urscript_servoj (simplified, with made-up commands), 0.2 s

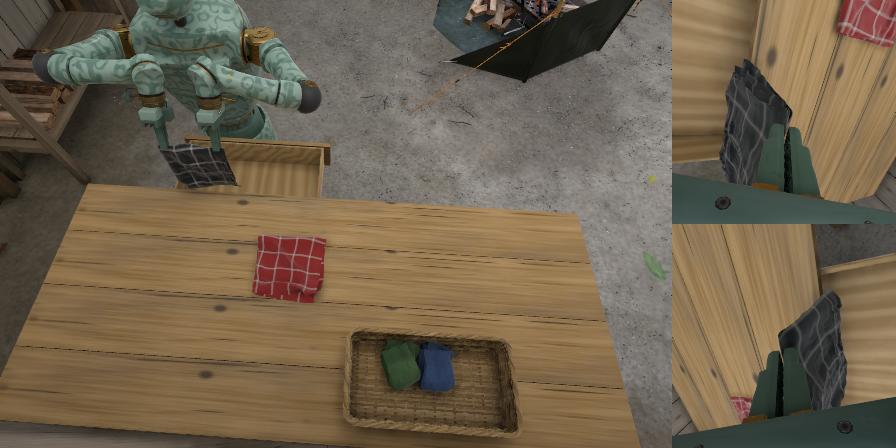R joints 131 14 -89 103 125 -113 35, 518 -30 994, 43 0 -90, -90 -2 -43, 3. L joints 110 39 -64 120 131 -135 37, 516 131 996, 43 0 -90, 90 0 43, 3. Torso joints 158. Base. Camera 1249 525 1900, -48 -2 -88, -6 100 1
right: servoj([2.2892, 0.2457, -1.5520, 1.8005, 2.1898, -1.9662, 0.6023])
right: rq_move(249)
left: servoj([1.9178, 0.6837, -1.1202, 2.0951, 2.2795, -2.3621, 0.6386])
left: rq_move(248)
set_torso([0.158])
set_base([0.000, 0.000, 0.0000])

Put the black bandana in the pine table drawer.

right: servoj([2.2636, 0.2473, -1.5685, 1.8341, 2.1729, -1.9432, 0.6298])
right: rq_move(251)
left: servoj([1.8821, 0.6982, -1.1306, 2.1298, 2.2584, -2.3398, 0.6378])
left: rq_move(254)
set_base([0.000, 0.000, 0.0004])
